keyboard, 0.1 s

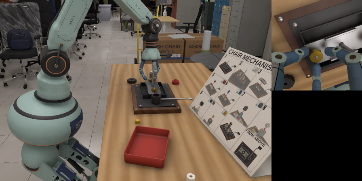R 76 391 1089, 1 99 -16, -68 -11 -72, 37, tips 0 -26 147, 23 13 147, -23 13 146. Base. Camera 1304, 0 39 92, 100 0 0

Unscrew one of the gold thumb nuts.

> f1 x10
